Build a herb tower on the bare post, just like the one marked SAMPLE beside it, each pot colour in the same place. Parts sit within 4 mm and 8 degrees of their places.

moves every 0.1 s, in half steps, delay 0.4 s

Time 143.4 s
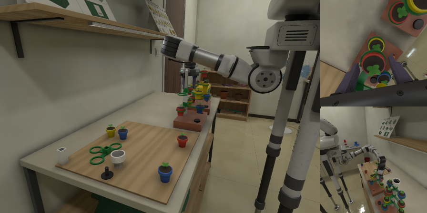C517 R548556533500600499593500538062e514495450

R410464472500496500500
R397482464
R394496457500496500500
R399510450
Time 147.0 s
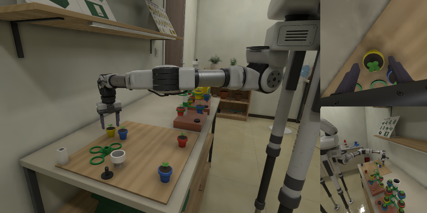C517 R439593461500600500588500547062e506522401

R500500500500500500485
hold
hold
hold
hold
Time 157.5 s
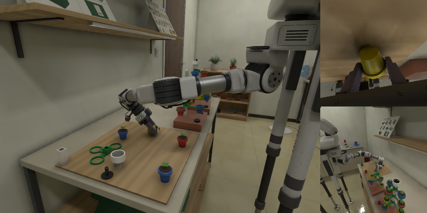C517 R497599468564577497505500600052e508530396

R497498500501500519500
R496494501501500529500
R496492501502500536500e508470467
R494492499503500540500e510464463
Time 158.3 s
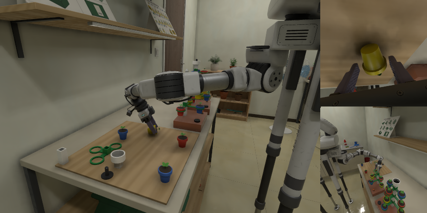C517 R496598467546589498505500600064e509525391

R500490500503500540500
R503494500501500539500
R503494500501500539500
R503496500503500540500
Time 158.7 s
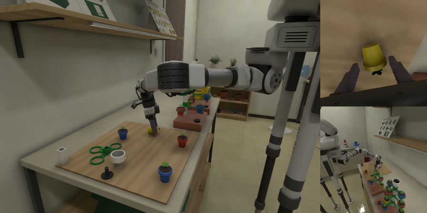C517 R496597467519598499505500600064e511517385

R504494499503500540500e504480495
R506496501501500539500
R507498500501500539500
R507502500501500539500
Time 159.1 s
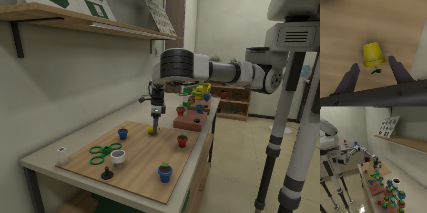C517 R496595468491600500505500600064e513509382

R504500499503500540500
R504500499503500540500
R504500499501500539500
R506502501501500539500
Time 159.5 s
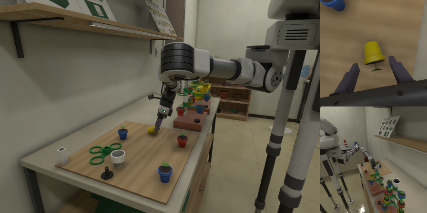C517 R498595467464593502505500600064e513505383

R506504501501500539500
R506504501502502533500
R503502500501502524500
R503500500501500514500
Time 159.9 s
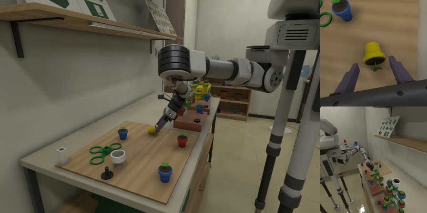C517 R499595467437578503505500600064e510508389

hold
hold
hold
R493508500e500498507
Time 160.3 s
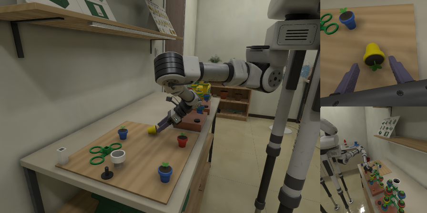C517 R499595467425566505506500600064e508512394

R487514502498498501500
R482516503
R485512503500498503500
R490508500501498502500
hold
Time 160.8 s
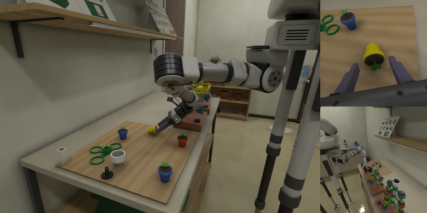C517 R499596467424564504505500600064e508513395

R500500500
hold
R500500500500500500482
R500500500
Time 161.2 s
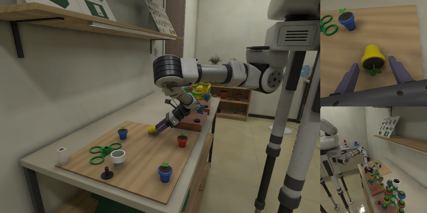C517 R496598468423563503504500600064e507515397

hold
hold
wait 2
R500496500
R500476500499500498500
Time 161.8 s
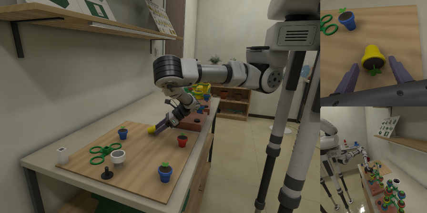C517 R496598468423564503504500600060e507515396

R502454499499500496500
R505444504500498483500
R509442508500496470500
R515440517500496463500e518444474
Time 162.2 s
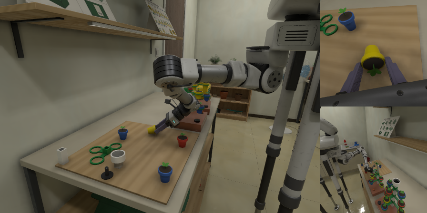C517 R496597468423564503504500600048e507513396

R517438520499498461500
R521434525499498461500
R523432525500496460500
R526430525500496460500
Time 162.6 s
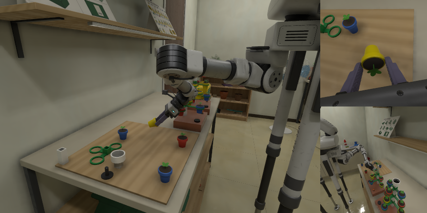C517 R498587469433574501502500600048e510506391

R528430524500496460500
R532430526501496462500
R536428528501496462500
R539428529500498460500
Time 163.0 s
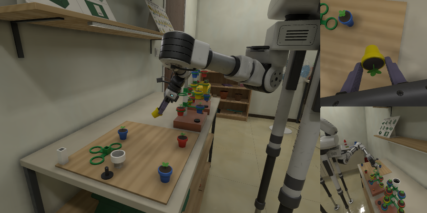C517 R502573474455589500500500600048e513497388

R541432529500498460500
R547440530501496462500
R552446534501496462500
R556456538503496460500
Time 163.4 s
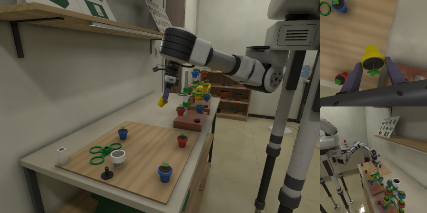C517 R509558479481598500498500600048e513494389

R556466543502496459500
R557480547501496462500
R558492549503498463500
R552506544502498469500
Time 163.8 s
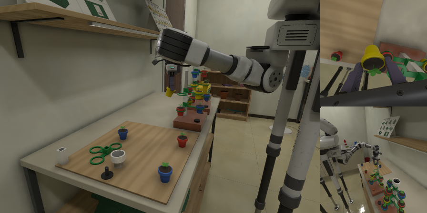C517 R520545487512599501495500600048e511495396

R542512536502498476500
R524510522502498486500
hold
hold
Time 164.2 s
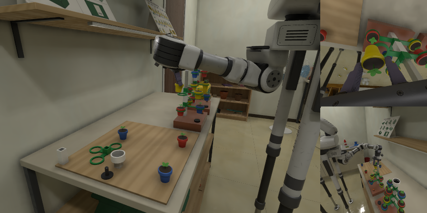C517 R530542495534594502493500600048e508499403

hold
R499516498
R498530497
R498538497
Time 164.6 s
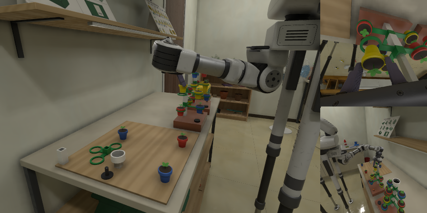C517 R534544499542591503492500600048e507503407

R499538498e496526498
R500536500
R500530500
R500518500
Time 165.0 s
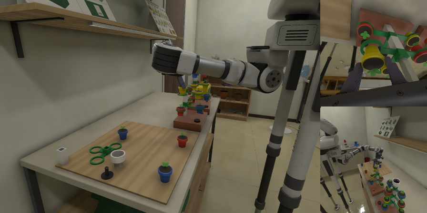C517 R534548498542591503492500600048e507504406

hold
hold
hold
R500500500500500500512
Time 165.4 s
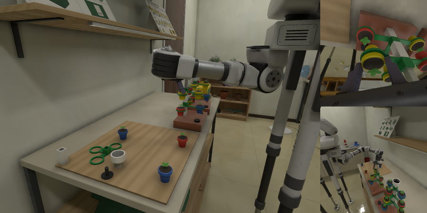C517 R534554498542591504492500600048e506509406

hold
hold
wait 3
R494486499
R483464497
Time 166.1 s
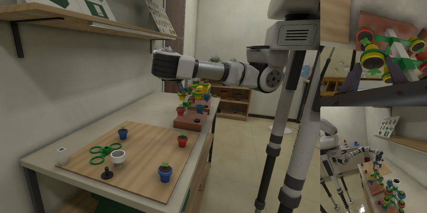C517 R534555498542591504492500600059e506509406

R464454489500502503500
R444462472499506508500
R426482453498510514500
R413500440500510517500
R406514433500510517500
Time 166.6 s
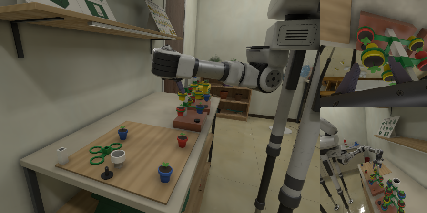C517 R533552498542591504492500600060e506508406

R403520430499510516500
R405524429499510516500
R405526429500510517500e513514450
R407528427500510517500e512516456
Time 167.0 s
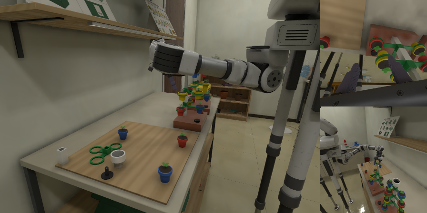C517 R519547490535594501498500600060e508504400

R408528429500510517500
R408530429500510517500
R408530429501512519500
R408532429501512519500
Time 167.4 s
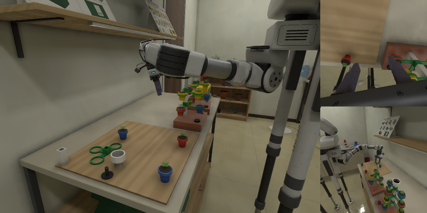C517 R499552476524597499505499600060e510505390

R409532431501512519500
R409534431503512520500
R409534431504512519500
R409532428504512519500
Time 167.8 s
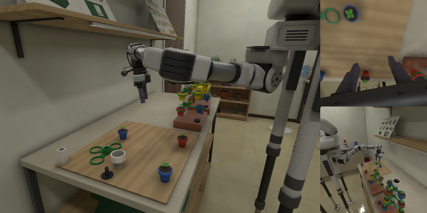C517 R480558461512599499513500599060e513508381

R411532429504512519500
R411530429505512521500
R411530429505512521500
R411530429504512519500
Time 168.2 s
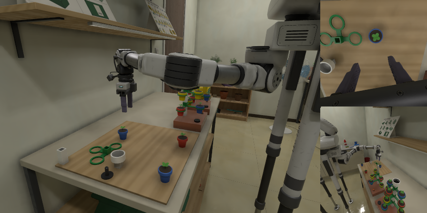C517 R462564447499600500521500598060e516511374

R411530429506512518500
R411528429506510518500
R411528429506510518500
R410530432506510515500
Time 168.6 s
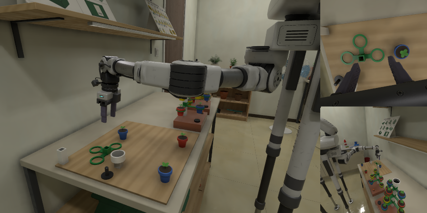C517 R443570433486599505529500596060e519516369

R411532434506510515500
R420530439505508514500
R436526453506506511500
R459518471503504508500
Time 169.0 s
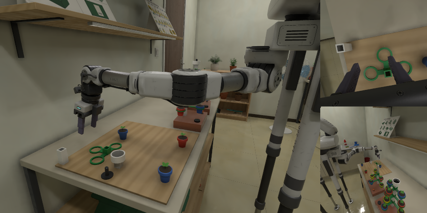C517 R425576418475596510537500593060e519521369

R482508489
R494500499
R498498501501500502500
hold
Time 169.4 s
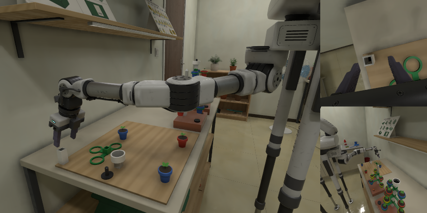C517 R409582405468593515543500590060e516527375

hold
R500520503500500500480
R500540503
R500554503
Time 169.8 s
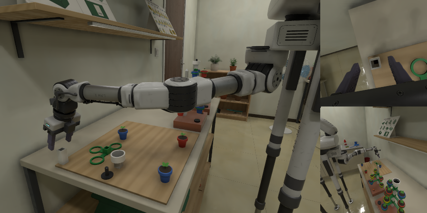C517 R406583404466593516544500590060e515528376

R500548500
R500530500
hold
R500500500
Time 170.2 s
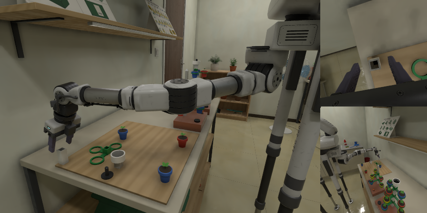C517 R406587404466593516544500590060e515530377

hold
hold
hold
R500500500500500500480
